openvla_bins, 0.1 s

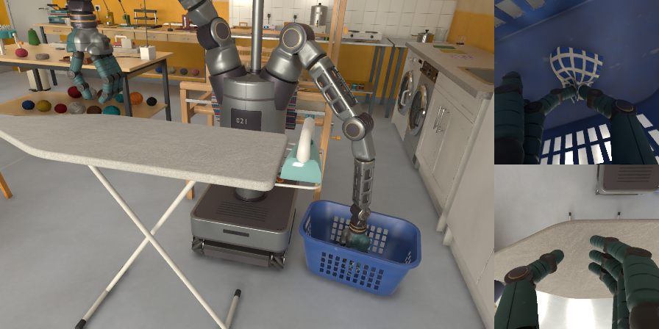R -565 -269 1262, -2 89 46, 97 13 -20, 60, tips 0 -45 232, 37 42 235, 0 43 235, -37 43 235. L 566 544 1812, 1 90 44, 72 29 -62, 4, tips 0 19 229, 37 -136 228, 0 -13 229, -37 -131 229. Camera 1340, 3 -89 -46

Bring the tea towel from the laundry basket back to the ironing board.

128 128 128 128 128 128 75 128 128 128 128 128 128 128 128 128 128 128 128 128 125 127 128 128 128 0 128 128 128 128 128 128 128 129 128 128 128 128
